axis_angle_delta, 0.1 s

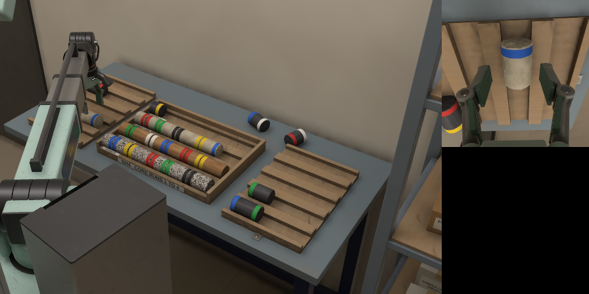R 527 -507 66, 0 0 -100, -11 99 0, 60. Base. Camera -827 426 1082, 52 -61 -60, -76 -65 1

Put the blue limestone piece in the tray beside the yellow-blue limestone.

position: 1.3 0.5 -0.4; rotation: 0.38 -0.91 0.13 0.4
base: 0.0 0.0 0.0
